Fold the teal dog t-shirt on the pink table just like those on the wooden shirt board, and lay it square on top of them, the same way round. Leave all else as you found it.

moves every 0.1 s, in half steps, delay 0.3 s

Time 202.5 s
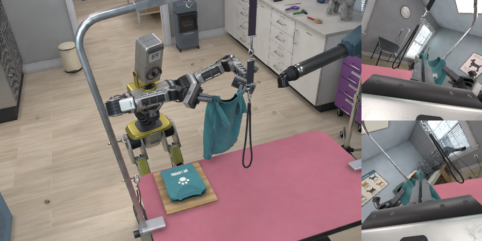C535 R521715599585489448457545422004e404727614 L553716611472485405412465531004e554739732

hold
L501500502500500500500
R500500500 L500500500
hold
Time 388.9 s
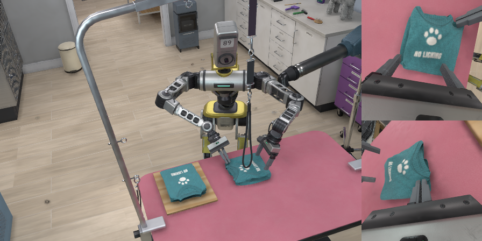C535 R539818603544564437410534472003e457758673 L577806589463593492479500598101e632765656

hold
R500500500500500500510 L493502494500496504495
R500500500500500500511 L486502489501494506491
R498500501 L482502484502492508500
R495500502 L482502484501492511495
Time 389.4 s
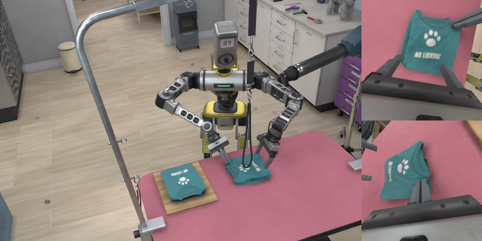C535 R539818603544564437410534472003e457758673 L577805588463593492479500598101e631765655

R486500504502508504500e497490503 L484504485501492511500
R480500505502514505500 L484504485500492509495
R478502505503516507500 L483502486500492509500
R477498508503518507508 L483500486500492509496
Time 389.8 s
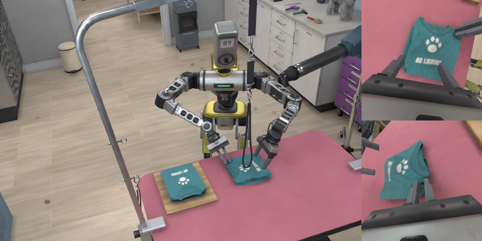C535 R538818603544564437410534473014e457758674 L574805585458590491474498596087e629766654

R488484512504520505500 L483502486500494509500
R500466513507520501508 L484502483501492511495
R508458514509518500500 L484504485501492511500
R510460513509520500503e523464496 L484504485500492509495
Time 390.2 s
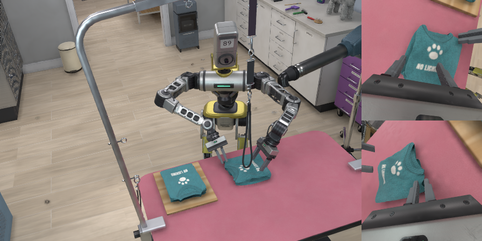C535 R534818604533568434406531484019e456756674 L570806583453587488468496595078e627767654

R513474509511526499500 L483502486500492509500
R513490505513534499503 L483500486500492509496
R512500501515536500500 L484504483501492511500
R513498500515536500503 L484504483501492511495
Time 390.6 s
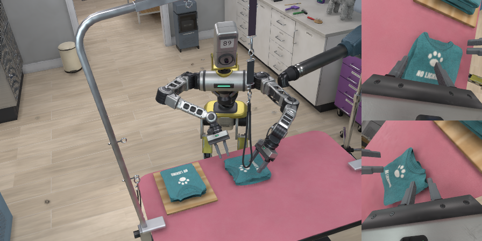C535 R534810607523571434405530499030e459751674 L567806579447584486464493593068e624769653

R514498502515536500500 L483502486500492509500
R515498504513538500503 L483500486500492509495
R514500502513538500500 L484502485500492509500
R515500500515536500503 L484504485502494508496
